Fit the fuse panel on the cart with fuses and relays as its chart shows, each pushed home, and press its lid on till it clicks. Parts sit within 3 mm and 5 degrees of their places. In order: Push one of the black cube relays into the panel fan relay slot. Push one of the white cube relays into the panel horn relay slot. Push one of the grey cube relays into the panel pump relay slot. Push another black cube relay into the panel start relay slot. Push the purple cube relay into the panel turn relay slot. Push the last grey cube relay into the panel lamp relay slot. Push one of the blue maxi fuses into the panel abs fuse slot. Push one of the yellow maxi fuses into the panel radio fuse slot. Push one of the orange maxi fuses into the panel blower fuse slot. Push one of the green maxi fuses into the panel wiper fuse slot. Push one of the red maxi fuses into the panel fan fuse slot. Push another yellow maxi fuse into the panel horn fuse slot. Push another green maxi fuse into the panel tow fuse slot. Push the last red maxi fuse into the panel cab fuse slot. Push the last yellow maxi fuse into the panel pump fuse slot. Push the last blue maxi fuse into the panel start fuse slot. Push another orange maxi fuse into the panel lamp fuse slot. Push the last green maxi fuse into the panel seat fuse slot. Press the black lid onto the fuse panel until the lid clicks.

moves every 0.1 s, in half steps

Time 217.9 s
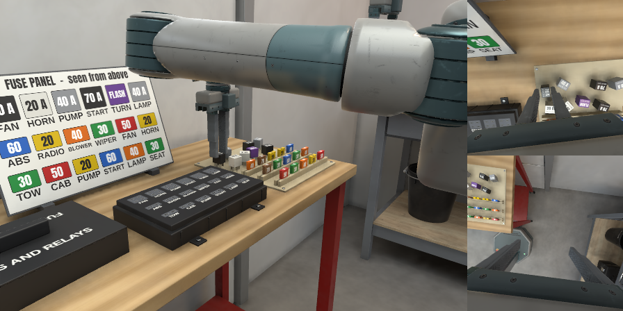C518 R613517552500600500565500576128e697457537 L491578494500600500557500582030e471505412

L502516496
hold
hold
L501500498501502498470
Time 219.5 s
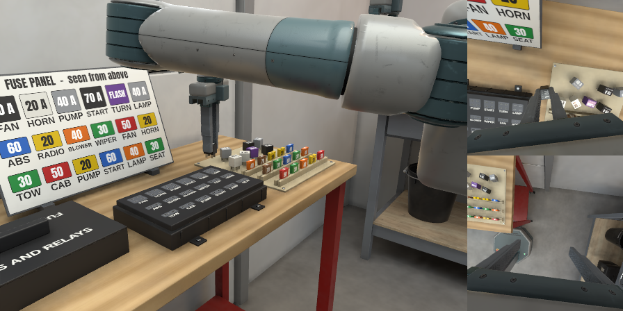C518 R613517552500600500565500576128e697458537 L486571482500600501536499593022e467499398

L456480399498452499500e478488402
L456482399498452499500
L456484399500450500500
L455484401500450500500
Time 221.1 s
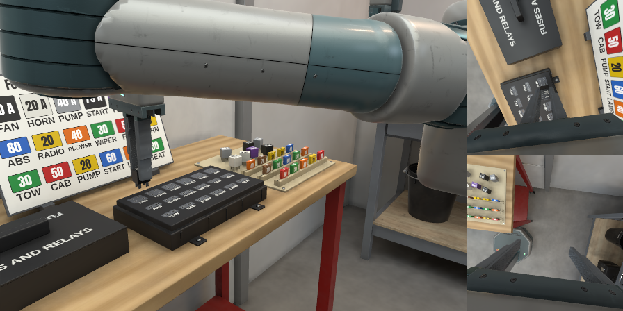C518 R613517552500600500565500576128e697458537 L457567420501600500430500571022e467501336

L491522476499474502500e505502485
L497518488e502500496
L500510496
hold
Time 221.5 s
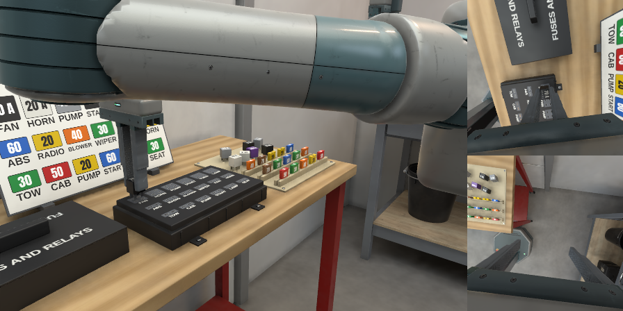C518 R613517552500600500565500576128e697458537 L455570417500600500422500563022e468501333

R503498499
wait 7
L502500501
L502502505501498498500
L502504505
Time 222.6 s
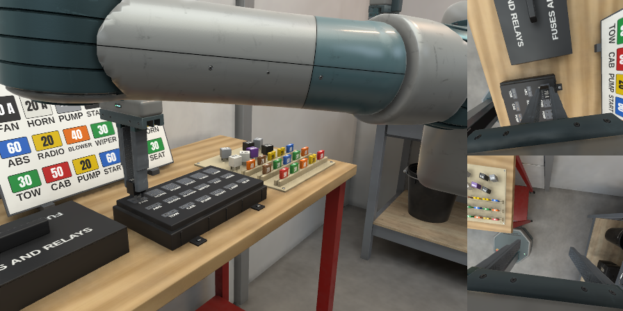C518 R613517552500600500565500576128e697458537 L455571418500600500422500563022e467501333

L501506503
L501512498
L501518498
L501526498
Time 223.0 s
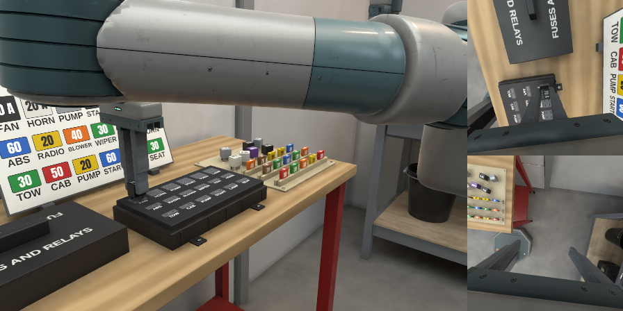C518 R613517552500600500565500576128e697458537 L455572418501600500422501562022e467502334

L501536498
L501542498
L501548498500500500500
L501542498
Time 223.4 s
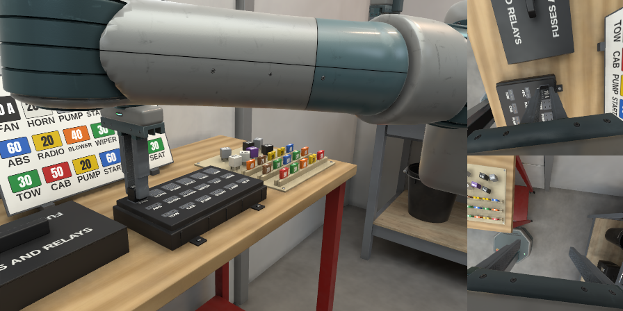C518 R614517552500600500565500576128e696458537 L455575418500600500422500562022e467503334

L501538498
L501520498
L501502498
L501498498
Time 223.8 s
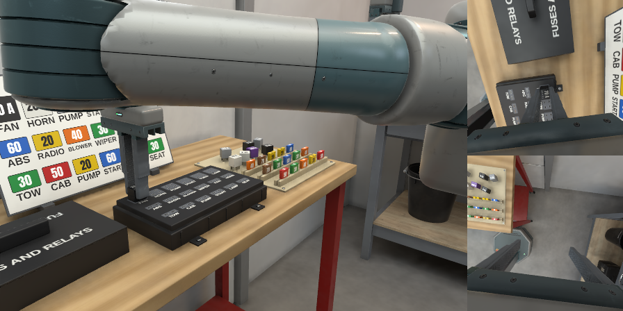C518 R613517552500600500565500576128e696458537 L455575418500600500422500562021e467503334

L501496498
hold
hold
hold
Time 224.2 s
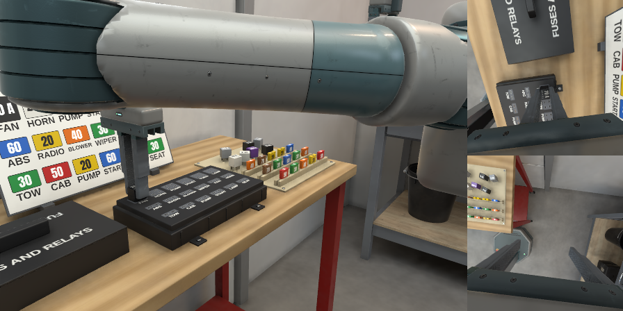C518 R613517552500600500565500576128e697458537 L455575418501600500422500562021e467503334

hold
L503496499502500501515
hold
L501498498
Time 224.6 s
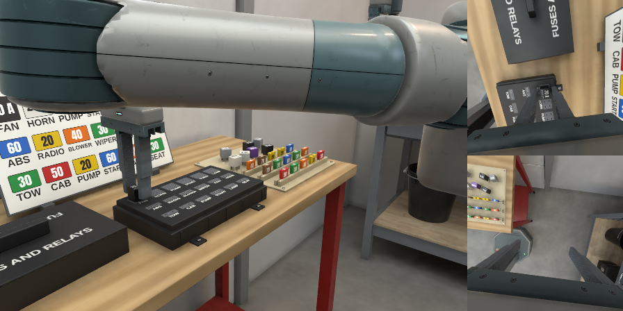C518 R613517552500600500565500576128e697458537 L456574418500600501422500562036e467503333

hold
L500488500
L502470501
L512446517
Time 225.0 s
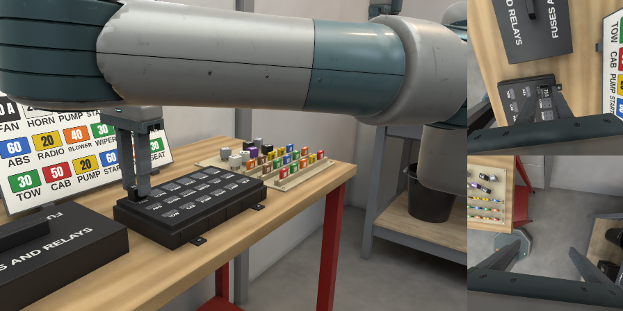C518 R613517552500600500565500576128e697458537 L455572418500600501422500562036e467503333

L531430543e490462546
L553430572
L568444597
L576464609
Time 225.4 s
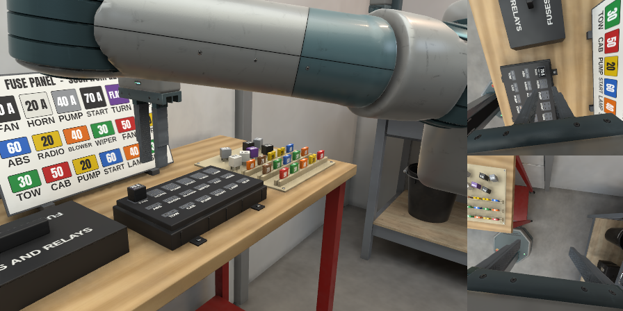C518 R613517552500600500565500576128e697457537 L464561430500600501422500562036e465497343

L580480615500502500500e484472622
L582490616500504500500
L584498617500506500500
L584506617501506498500
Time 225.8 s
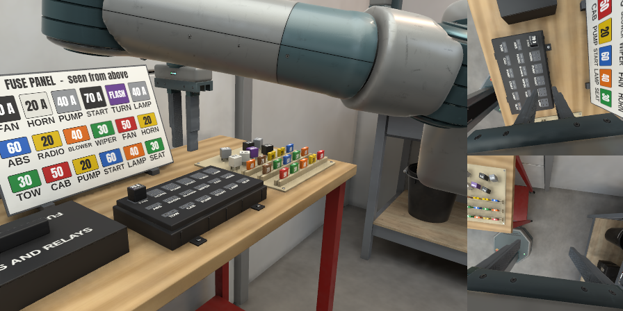C518 R613517552500600500565500576128e697457537 L477560450500600500423500564036e463492363

L583512618501508498500e506496637
L581518618503510499500e514498636
L580520615502510501500
L578526610502510501500
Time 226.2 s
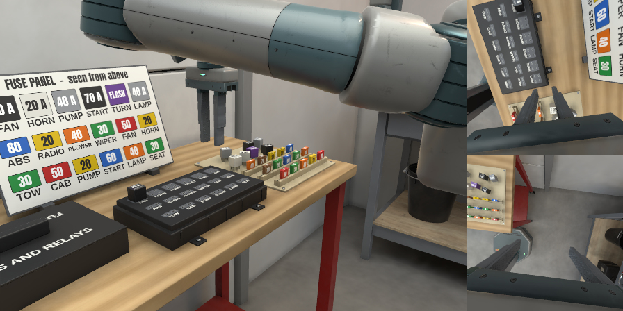C518 R613517552500600500565500576128e697458537 L490563470500600500427500568036e465491386

L574532604502508501500
L564538592503508499500
L552540574
L537540550
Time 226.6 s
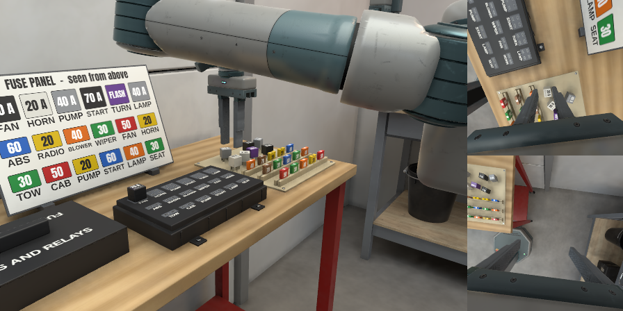C518 R613517553500600500565500576128e697458537 L501569485500600500430500571036e469495405

L521534527502502501500
L508526510
hold
hold
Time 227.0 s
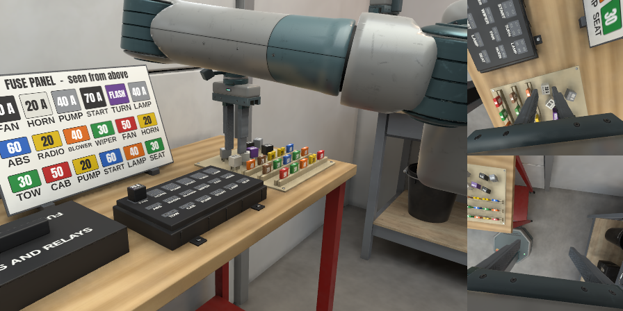C518 R613517552500600500565500576128e697457537 L503574488500600500430500571036e471498409

hold
hold
L501518498
L500536500e501516507
L500548500
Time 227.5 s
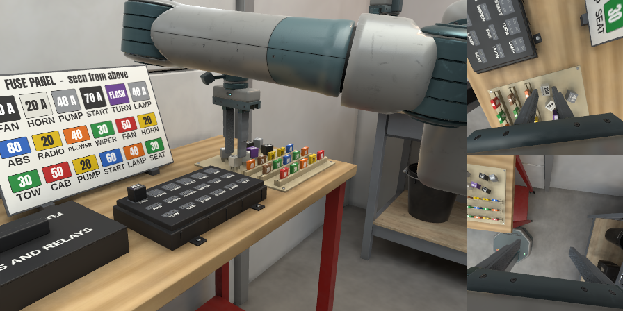C518 R613517552500600500565500576128e697458537 L503577488500600500430500572036e471499409

L500542500
L501526498
hold
hold
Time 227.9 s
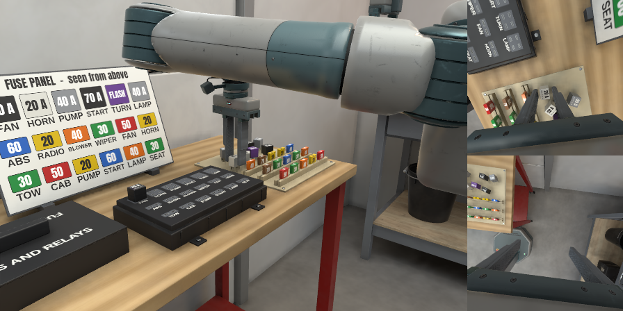C518 R613517552500600500565500576128e697458537 L503582489500600500430500572036e471502410

L500500496500500500464
hold
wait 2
L499496497
L499478497
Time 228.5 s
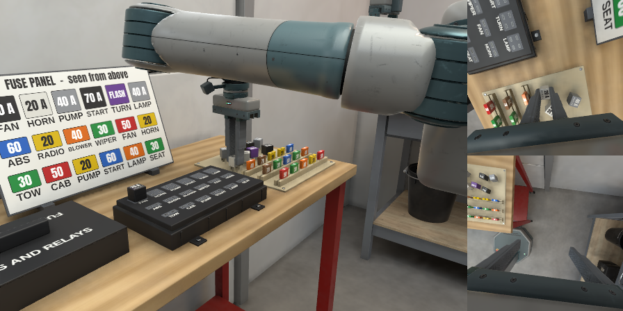C518 R613517552500600500565500576128e697458537 L503582488500600500430500572021e471502410

L497458492
L479442464
L459440431
L438448400
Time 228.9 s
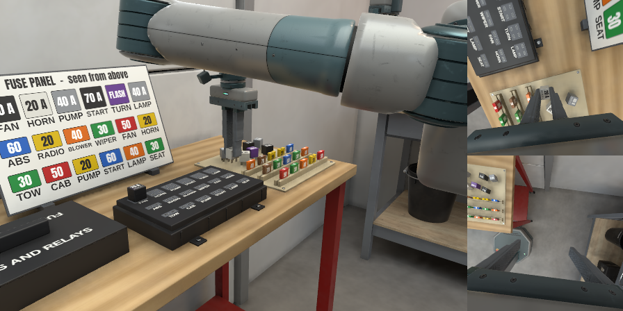C518 R613517553500600500565500576128e697458537 L500574484500600500430500572021e469498405

L428458387
L424468380498498499500
L425476379498496499500e479490372
L423480378498494499500
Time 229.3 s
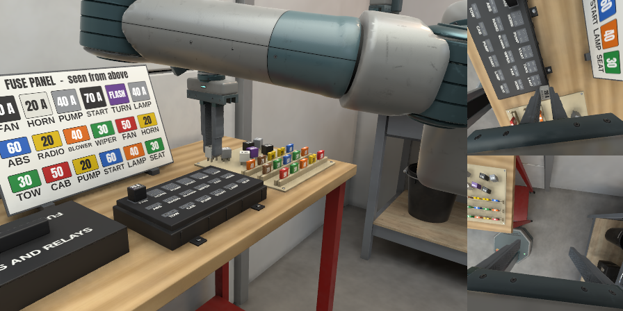C518 R613517552500600500565500576128e697458537 L487568465500600501429500571021e464496383

L423482378500492500500
L422486377500490500500
L423490378500488500500
L426494381498488499500e510508381
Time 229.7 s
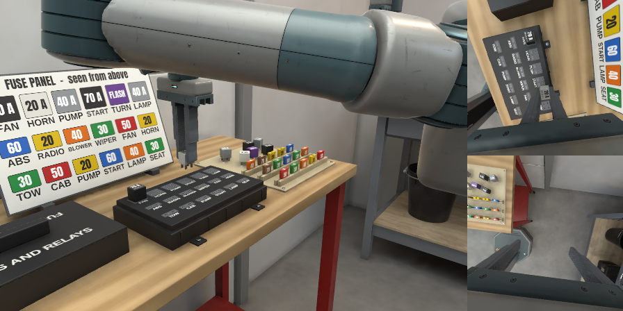C518 R613517552500600500565500576128e697458537 L474566445501600501426500567021e463496360

L431500390497490501500
L443508408497492501500
L454518427
L472524455
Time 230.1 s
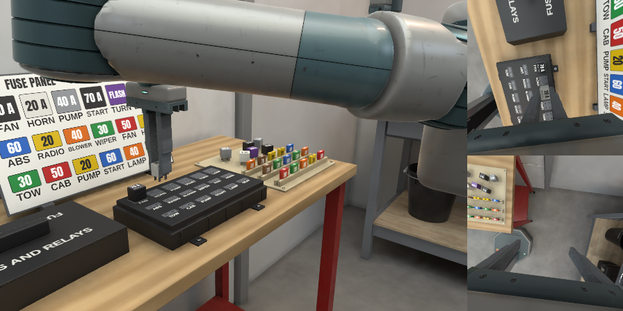C518 R613517552500600500565500576128e697458537 L464567429501600500422500563021e465498344

L487524476
L497518492
hold
hold
